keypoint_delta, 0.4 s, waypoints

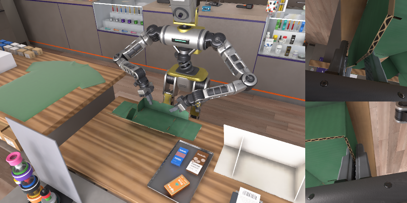R -46 836 1156, 30 94 -16, 49 -1 87, 3. L 89 833 1078, -63 68 37, -49 2 -87, 28. Base. Camera 892, -3 58 81, 100 4 0

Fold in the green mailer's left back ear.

R500500499503501506498501498 L534460459501502501497496503 B500500500
